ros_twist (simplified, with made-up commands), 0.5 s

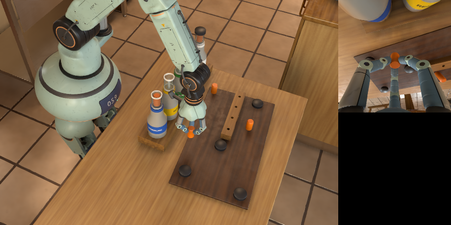R 449 -34 111, 1 0 -100, 68 74 0, 19, tips 0 -17 147, 16 9 146, -15 9 147. Base. Camera 725 -801 1145, -28 59 -76, 90 44 1

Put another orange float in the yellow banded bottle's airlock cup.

twist: {linear: {x: -0.059, y: 0.039, z: 0.217}, angular: {x: 0.00, y: -0.02, z: 0.21}}
gripper: {position: 0.004}
thumb: {thumb_x: 0.000, thumb_y: 0.000, thumb_z: 0.000}
index: {index_x: 0.000, index_y: 0.000, index_z: 0.000}
middle: {middle_x: 0.000, middle_y: 0.000, middle_z: 0.000}
cmd_vel: {linear: {x: 0.000, y: 0.000}, angular: {z: 0.000}}
